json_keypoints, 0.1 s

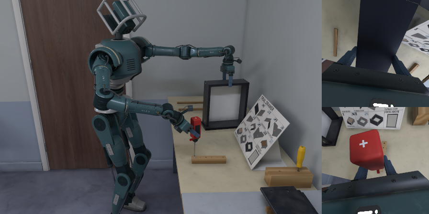R 566 -243 176, 53 49 -69, 67 -74 -2, 42. L 635 297 297, 3 1 -100, 50 -87 0, 95. Base. Camera 876 -1517 829, -34 87 -36, 93 36 -1
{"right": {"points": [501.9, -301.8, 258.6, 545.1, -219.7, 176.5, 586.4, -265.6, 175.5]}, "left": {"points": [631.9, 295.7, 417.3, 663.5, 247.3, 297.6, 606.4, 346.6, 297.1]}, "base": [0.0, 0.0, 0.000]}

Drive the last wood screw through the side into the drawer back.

{"right": {"points": [501.7, -301.7, 282.9, 548.6, -223.3, 200.9, 583.3, -261.9, 200.2]}, "left": {"points": [632.3, 295.8, 416.3, 659.7, 250.5, 296.6, 607.8, 341.4, 296.1]}, "base": [-0.1, 0.0, 0.000]}
